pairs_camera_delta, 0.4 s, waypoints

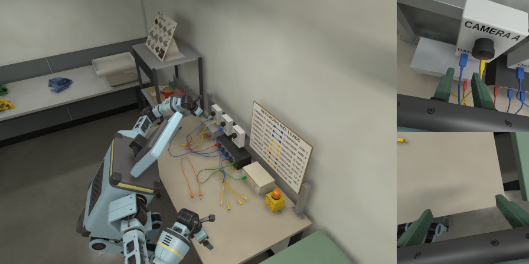R 29 487 1248, 35 62 70, 45 55 -71, 110. L 49 -115 1907, 62 40 67, 44 53 -72, 31. Base. Camera 1310, -4 -78 -63

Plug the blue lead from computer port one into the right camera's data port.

R: position x=+0 y=+0 z=+0 | L: position x=-108 y=+33 z=-27 rotation rx=+0.8 ry=-2.1 rz=-1.0 | base forward=+0 left=+0 turn_left=+0.0
